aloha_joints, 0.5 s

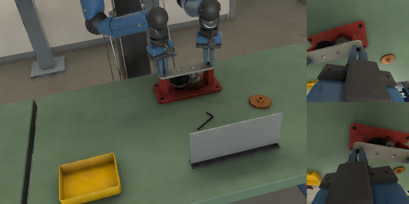R joints -26 -8 118 0 -110 -157, 350 -86 117, 0 0 -100, -6 100 0, 12. L joints -20 0 110 0 -110 157, 406 98 116, 0 0 -100, 68 74 0, 12. Torso joints 845. Base. Camera 1275 -585 807, -70 34 -63, 50 86 -10
[-0.347, -0.003, 1.920, -0.001, -1.920, 2.744, 0.13, -0.451, -0.133, 2.058, -0.002, -1.925, -2.748, 0.12, 0.845, 0.000, 0.000, 0.000]

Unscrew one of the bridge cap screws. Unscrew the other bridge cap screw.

[-0.347, -0.002, 1.921, 0.000, -1.922, 2.926, 0.28, -0.451, -0.133, 2.057, -0.002, -1.924, -2.932, 0.28, 0.845, 0.000, 0.000, 0.000]
